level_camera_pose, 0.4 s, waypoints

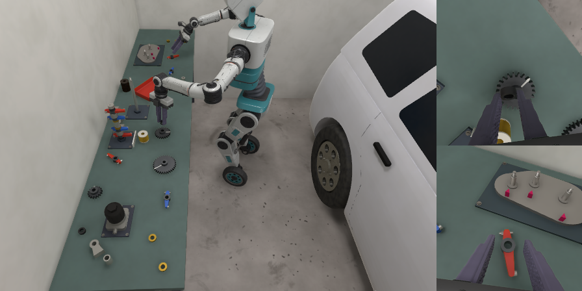R -303 1061 1948, -62 77 -17, -26 0 96, 51. L -277 1053 1132, -7 99 -12, 83 0 -56, 28. Base. Camera 1129, 3 74 67, 100 -4 0
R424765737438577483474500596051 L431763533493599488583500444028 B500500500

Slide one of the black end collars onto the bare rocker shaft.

L437764546515596525586500449000
